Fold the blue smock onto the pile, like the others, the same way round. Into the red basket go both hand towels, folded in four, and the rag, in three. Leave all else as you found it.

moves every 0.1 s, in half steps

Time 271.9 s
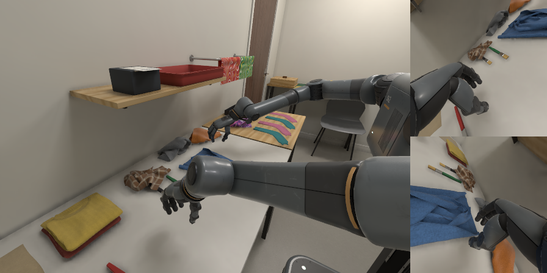C526 R519608464485598510403487479042t517517624i526576624m506576625r485576621e637544471 L487604340500600500568500427047t517485623i526421625m506421624r485422621e557518261

R505502503499498497500
R500500500
hold
B501500500
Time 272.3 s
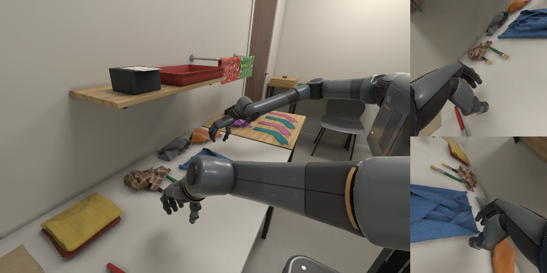C526 R520608464486599509403488478042t517517624i526576624m506576625r485576621e637543472 L487604340500600500568500427047t517485623i526421625m506421624r485422621e557518261

B509500500
B524500500
R496504503500500500500 B537500500
B543500500
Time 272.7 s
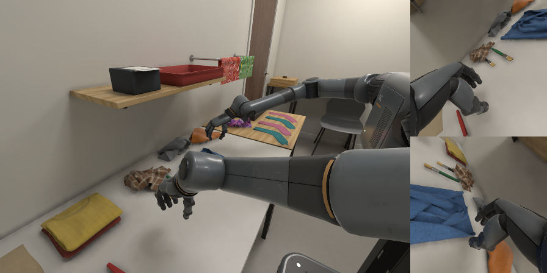C526 R513607468485598510403487478042t517517624i526576624m506576625r485576621e630544476 L480604344499600500568500427047t517485623i526421625m506421624r485422621e549518265

R493508505 B538500500
B525500500
hold
hold
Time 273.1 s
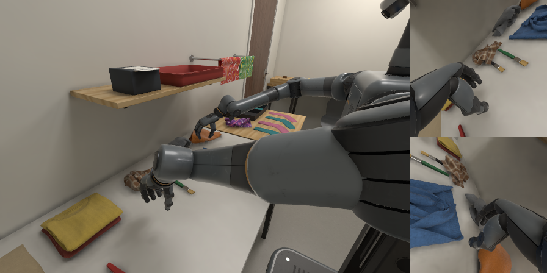C526 R500610476486599509403488478042t517517624i526576624m506576625r485576621e620543483 L468605352501600499568499427047t517485623i526421625m506421624r485422621e540518271

hold
hold
hold
hold
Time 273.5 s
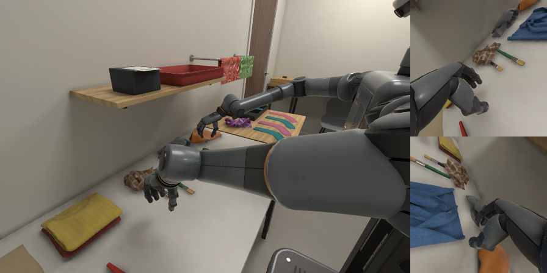C526 R503608474485598510403488478042t517517624i526576624m506576625r485576621e620544482 L471604350500600500568500427047t517485623i526421625m506421624r485422621e540518271

hold
hold
hold
hold
